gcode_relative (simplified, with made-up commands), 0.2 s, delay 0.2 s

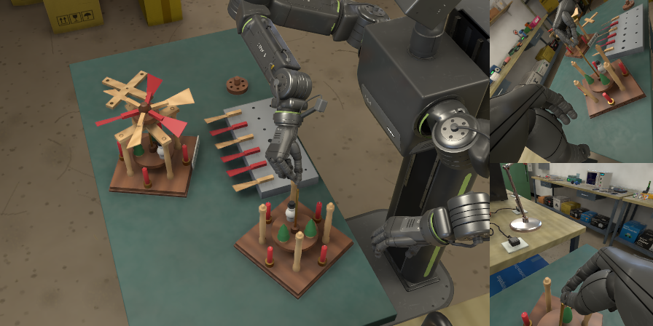R 400 132 244, -25 51 -82, 90 44 -1, 0, tips 12 35 104, 15 44 106, 5 36 58, -8 34 51, -18 33 46. L 295 372 264, 0 0 -100, -71 70 -1, 36, tips 12 -15 104, 18 -63 105, 3 -64 105, -10 -64 102, -23 -66 92. Base. Camera 764 866 1233, -21 -62 -75, -94 33 -1

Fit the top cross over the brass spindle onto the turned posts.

T1 G91 G1 X-0.2 Y-0.3 Z-0.4
T2 G91 G1 X0.0 Y0.0 Z0.0 A0.0 B0.0 C0.0 S35.9
